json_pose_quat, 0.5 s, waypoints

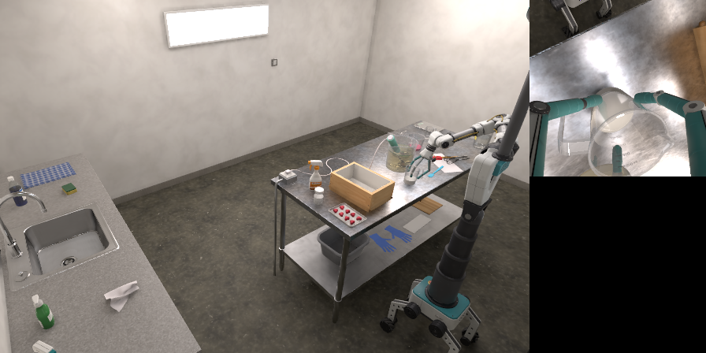R 485 -263 976, 18 30 -94, 85 44 30, 76, tips 0 -32 200, 31 16 200, -58 32 200. Base. Camera -440 1826 2236, 66 -54 -53, -64 -77 0
{"arm": {"position": [0.485, -0.263, 0.976], "rotation": [0.001, 0.501, 0.848, 0.175], "gripper": 0.076, "thumb": [0.000, -0.032, 0.200], "index": [0.031, 0.016, 0.200], "middle": [-0.058, 0.032, 0.200]}, "base": [0.000, 0.000, 0.000]}

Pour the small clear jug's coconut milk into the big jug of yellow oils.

{"arm": {"position": [0.489, -0.267, 1.065], "rotation": [-0.007, 0.452, 0.878, 0.159], "gripper": 0.061, "thumb": [0.000, -0.018, 0.197], "index": [0.014, 0.006, 0.195], "middle": [-0.038, 0.021, 0.200]}}
